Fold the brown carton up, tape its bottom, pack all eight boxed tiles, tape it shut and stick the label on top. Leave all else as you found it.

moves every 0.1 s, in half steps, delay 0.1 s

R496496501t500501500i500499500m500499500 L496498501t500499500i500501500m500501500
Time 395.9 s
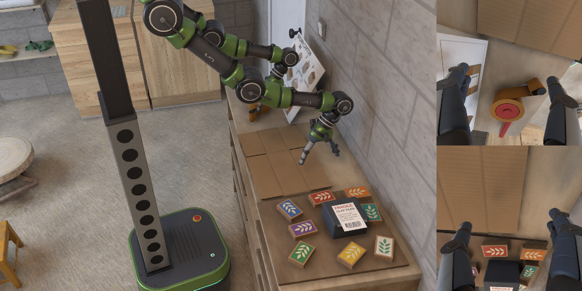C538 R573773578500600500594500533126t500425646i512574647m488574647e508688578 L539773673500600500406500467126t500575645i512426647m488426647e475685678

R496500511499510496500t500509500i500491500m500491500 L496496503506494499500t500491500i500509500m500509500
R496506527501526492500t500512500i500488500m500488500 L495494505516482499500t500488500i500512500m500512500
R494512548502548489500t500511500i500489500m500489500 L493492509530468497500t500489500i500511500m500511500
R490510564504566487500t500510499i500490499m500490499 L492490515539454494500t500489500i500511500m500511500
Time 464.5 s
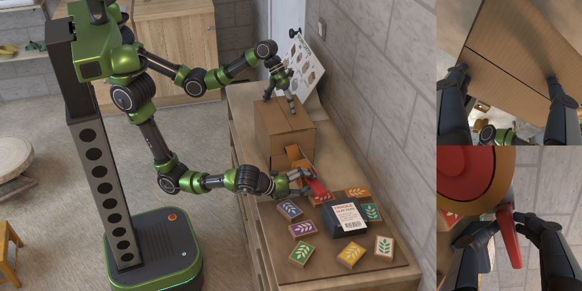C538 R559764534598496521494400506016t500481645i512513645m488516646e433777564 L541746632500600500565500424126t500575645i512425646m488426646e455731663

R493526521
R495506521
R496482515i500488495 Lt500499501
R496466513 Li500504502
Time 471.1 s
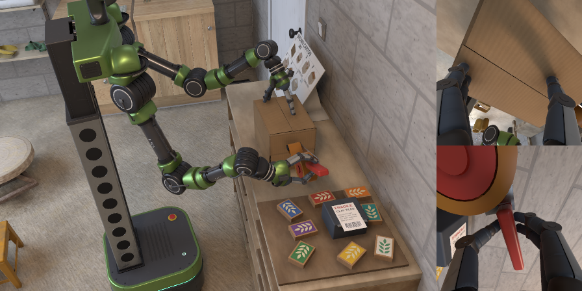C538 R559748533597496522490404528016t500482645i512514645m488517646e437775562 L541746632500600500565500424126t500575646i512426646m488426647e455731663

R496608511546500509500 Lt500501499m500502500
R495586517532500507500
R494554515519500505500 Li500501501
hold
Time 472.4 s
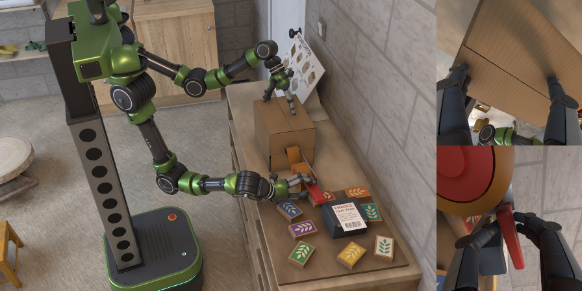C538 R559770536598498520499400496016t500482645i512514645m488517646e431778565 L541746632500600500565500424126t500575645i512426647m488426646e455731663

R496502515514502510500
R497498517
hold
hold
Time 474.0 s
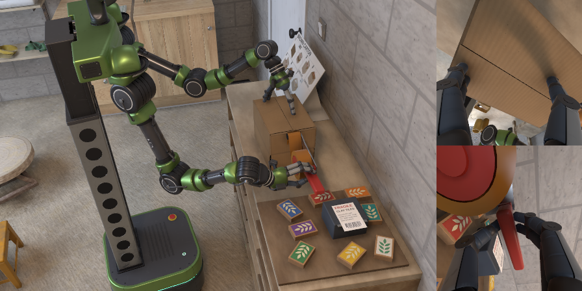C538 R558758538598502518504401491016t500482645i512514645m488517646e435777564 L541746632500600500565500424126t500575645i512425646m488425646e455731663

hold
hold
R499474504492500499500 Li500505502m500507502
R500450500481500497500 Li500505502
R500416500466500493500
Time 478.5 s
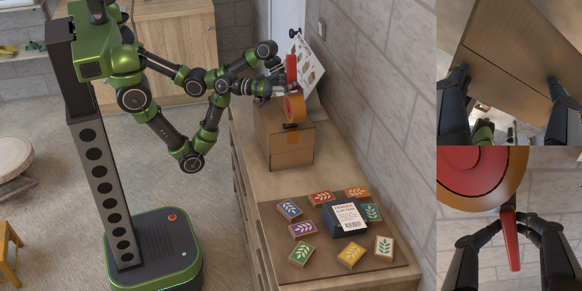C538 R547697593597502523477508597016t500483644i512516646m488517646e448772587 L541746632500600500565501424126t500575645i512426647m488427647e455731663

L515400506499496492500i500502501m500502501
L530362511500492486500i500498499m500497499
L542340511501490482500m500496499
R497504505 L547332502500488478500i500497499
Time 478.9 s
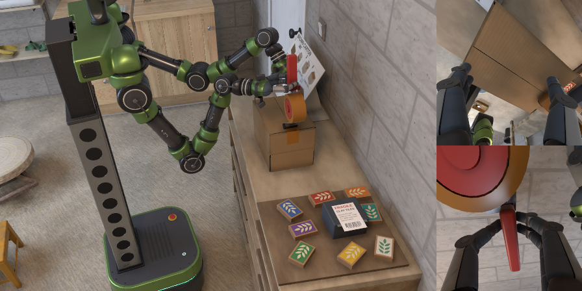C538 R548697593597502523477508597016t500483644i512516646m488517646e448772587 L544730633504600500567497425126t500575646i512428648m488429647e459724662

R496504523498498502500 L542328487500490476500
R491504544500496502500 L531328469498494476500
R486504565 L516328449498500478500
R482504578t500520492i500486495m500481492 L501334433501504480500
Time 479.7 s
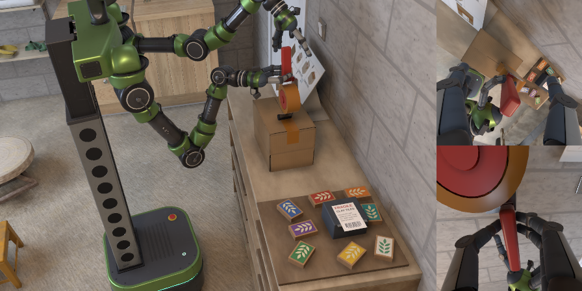C538 R544697610597502524476508597016t500483645i512516646m488517646e446772595 L549676615523597503565487425126t500575646i512426647m488426647e463683651

R482504586 L416534457547516537500
R482504586 L436552490540510532500
R482504588 L463542508526506522500
R482504588
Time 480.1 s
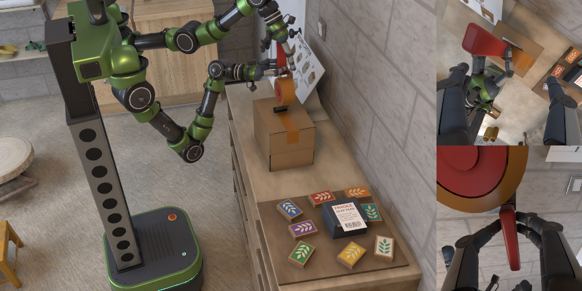C538 R541697624597502524476508597016t500483645i512516646m488517646e445771602 L536681608506596526558518421126t500575646i512426647m488426647e457670641

R480504588 L491506506
R480504586
R479504584
R480504586
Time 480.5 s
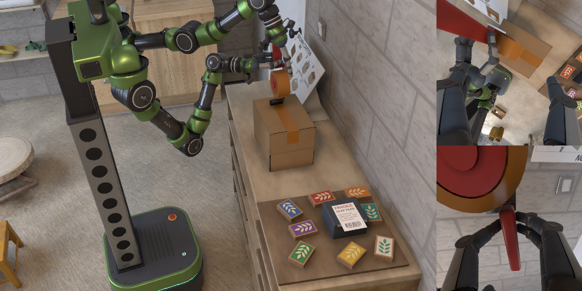C538 R539697638597502524476508597016t500483645i512516646m488517646e444769609 L535682609503596529556523421126t500575646i512426647m488426647e457669640

R480504586
R480504588496498501500 L499504504
R479504593481498497500 L505522503496504501500
R479506597465500494500 L512550502492508503500
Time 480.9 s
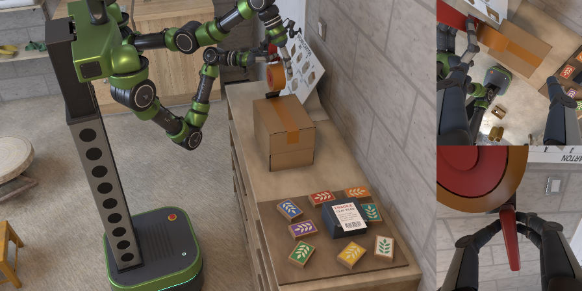C538 R536697652597503524476509597016t500483645i512516646m488516646e443766616 L535683609503596529556522421126t500575646i512426647m488426647e457669640

R478506599451500488500 L523586502489514506500
R476508601443500487500 L529616503483520507500
R474520600437500486500 L531642505479524508500
R473528598435500486500 L532656509475524508500
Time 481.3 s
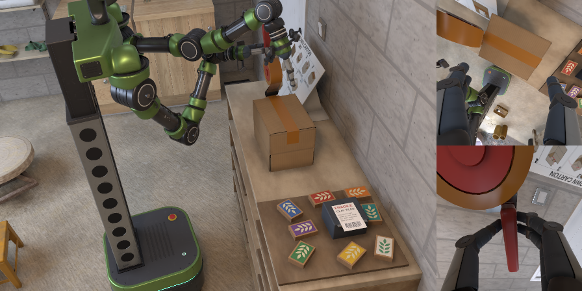C538 R533700669597504523477537590016t500483645i512517646m488516646e439765621 L540698609502597522548518414126t500575646i512426647m488426647e459678643

R475540595435498486500i500483493 L526662512471524507500
R478548591437498486500 L520658513470522505500
R479558584435498486500 L512644510476516504500
R479566581435500484500 L505624505484508503500
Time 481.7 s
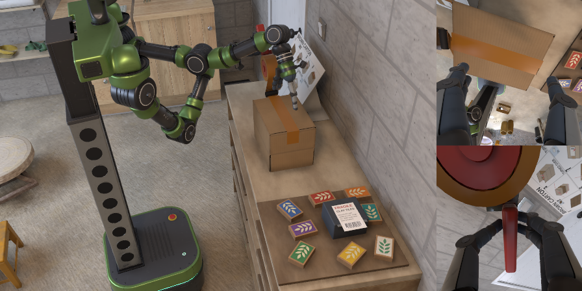C538 R529707684598505521481569570016t500484645i512518646m488516646e436765624 L545725610500600506536506407126t500575646i512426647m488426647e462697650

R480574574435500484500 L499598504492504501500
R481580568435500486500 L496576501
R486586561437498486500 L496558501
R487590555437498488500 L496546501
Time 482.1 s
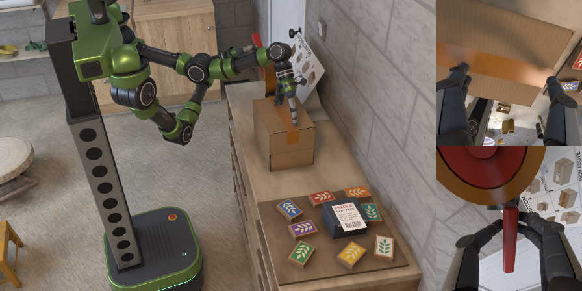C538 R527720697598505519488591540016t500484644i512519646m488516646e432766623 L545742611499600502533502406126t500575646i512426647m488426647e461709653

R489584542445498489500 L496530501
R491570530454500491500 L496514501
R495544517470500493500t500518492i500480492m500483493
hold
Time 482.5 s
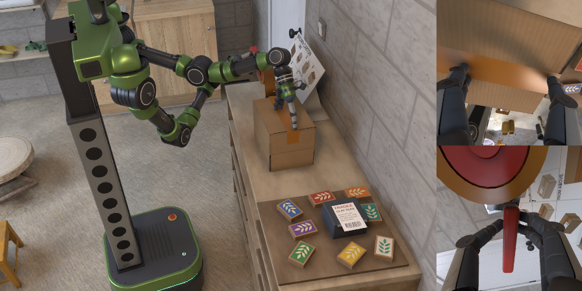C538 R525734704598505518493599511016t500484644i512519646m488516646e431767621 L545746611500600501533501406126t500576645i512426647m488426647e460712653

hold
Li500501499
Lt500499500m500499500
hold
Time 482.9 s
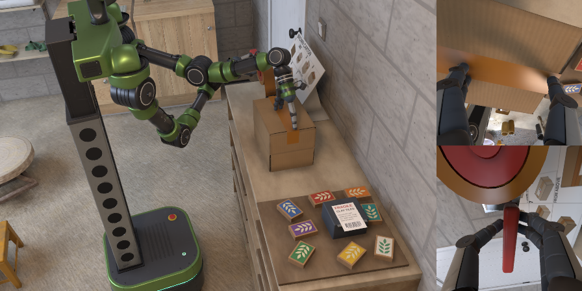C538 R525735705598504518494600507016t500484644i512519646m488516646e430768621 L545746611500600501533501406126t500576645i512426646m488426647e460712653

hold
R498496498
R497496496 Li500501501
hold
R499496496496500499500 Lt500499501
hold
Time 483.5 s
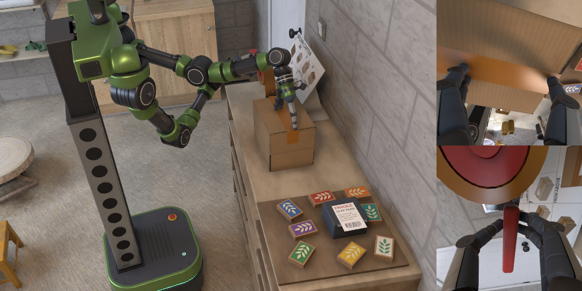C538 R525735705598504518494600508016t500484644i512519646m488516646e430768621 L545746611500600501533501406126t500575645i512426646m488426647e460712653

hold
hold
R494510503490500500500 L496508501501500504500
R493524505480502499500 L496508501501500506500m500501500
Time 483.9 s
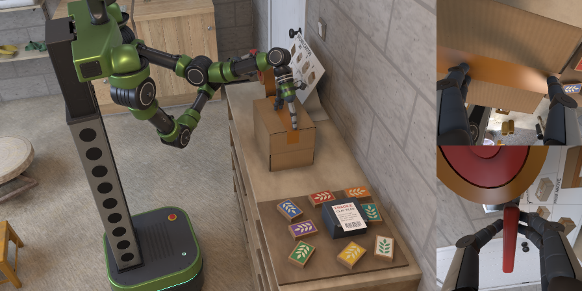C538 R525735704598504518495600507016t500484644i512519646m488516646e430768621 L545746611500600501533501406126t500575646i512426646m488426647e460713653

R489534508471504499500 L498508500499500508500t500498500i500500501
R491536506469504497500 L498506500500500510500
R491532506471504499500 L496506501498500511500
R494528501475502498500 L496506503498498511500i500501501
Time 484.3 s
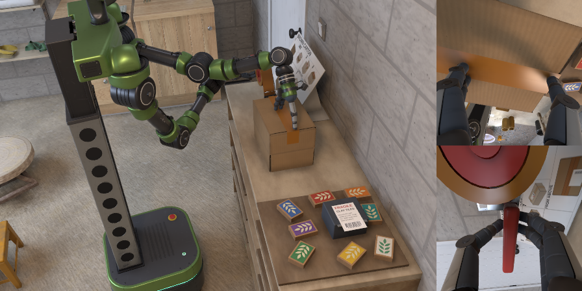C538 R524741705599506515495600492016t500484644i512519646m488516646e429769620 L546746611496600499533501405126t500575645i512425647m488426646e461709654

R497518494 L496508503499500508500
R498512488490500500500 L496508501499500508500t500499501
R500512486i500479491 Li500502500
R502518486
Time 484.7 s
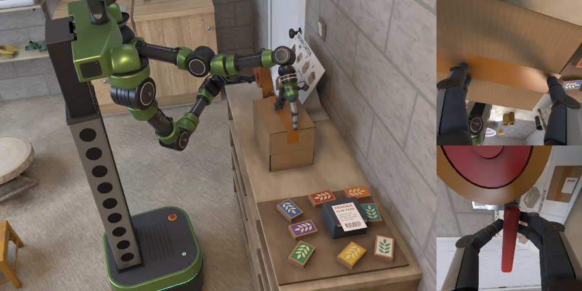C538 R523745705599507514495599484016t500484644i512519646m488516646e429770618 L546746611491600498533501405126t500575645i512425647m488426647e463702654

R502526488
R502530489 L496508501
R503532491
R503532491
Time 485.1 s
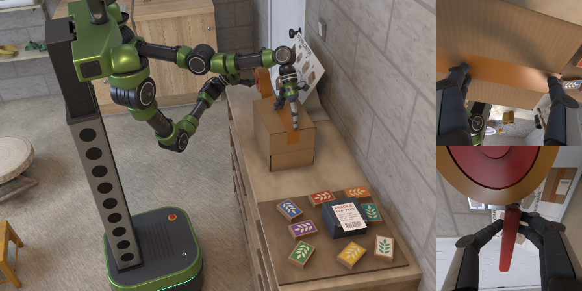C538 R524749704599507514495599484016t500484645i512520647m488515646e428770617 L546746611490600498533501406126t500576645i512426647m488426647e463700654

R501522492 Lt500497502
R501508492500500500500
R501480494508500501500t500517493i500476491m500485494
R501450492521500503500 Lt500496501
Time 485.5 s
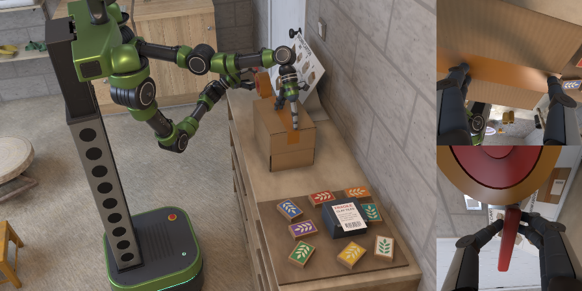C538 R524753703599507514495599485017t500484645i512521647m488515646e428771616 L546746611490600498533501406126t500576646i512426647m488426647e463700654

R502418486537500506500 Lt500496501
R502396475550500508500
R504388463559500511500
R506388450560502510500
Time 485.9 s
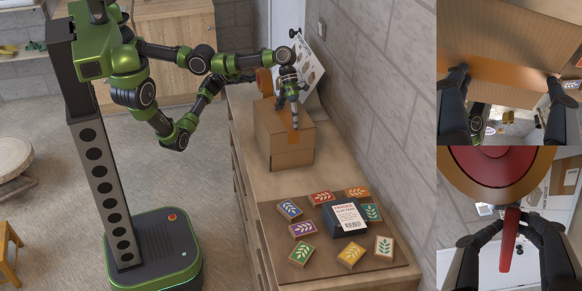C538 R524740700598508516491599508016t500484645i512520647m488515646e429770618 L546746610491600498533501406126t500575645i512425646m488426647e463700654

R509396442560502510500
R512406435559502511500
R510426440548502508500 Li500503501
R509444446537502506500
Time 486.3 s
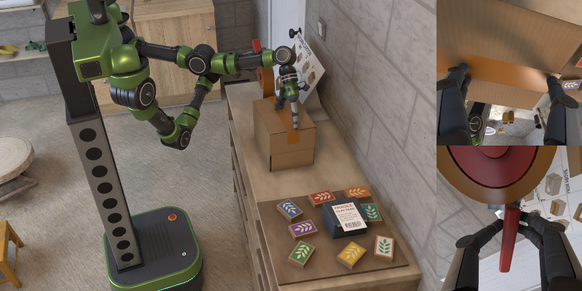C538 R526723691598508518485589543016t500484645i512520647m488515646e431769619 L546746611491600498533501406126t500575645i512425646m488426647e463700654

R508462452527502506500
R509472454523500504500
R509478454519500503500
R509478454519502503500
